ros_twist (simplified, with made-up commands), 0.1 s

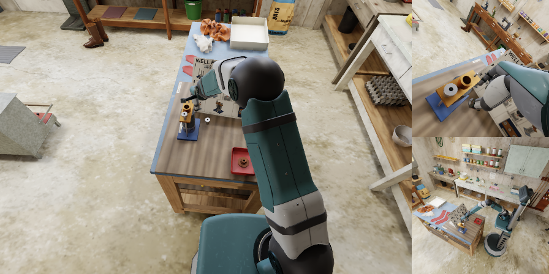R 649 297 228, -3 9 -100, 95 31 0, 26, tips 15 19 124, 15 76 126, 7 44 74. Base. Head 6 56. Camera 11 180 925, 56 6 -83, 10 -100 0

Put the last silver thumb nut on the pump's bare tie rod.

twist: {linear: {x: 0.102, y: -0.106, z: -0.182}, angular: {x: -0.08, y: -0.03, z: -0.02}}
gripper: {position: 0.026}
thumb: {thumb_x: 0.000, thumb_y: 0.000, thumb_z: 0.000}
index: {index_x: 0.000, index_y: 0.000, index_z: 0.000}
middle: {middle_x: 0.000, middle_y: 0.000, middle_z: 0.000}
cmd_vel: {linear: {x: 0.000, y: 0.000}, angular: {z: 0.00}}
head: {pan: 0.00, tilt: 0.00}
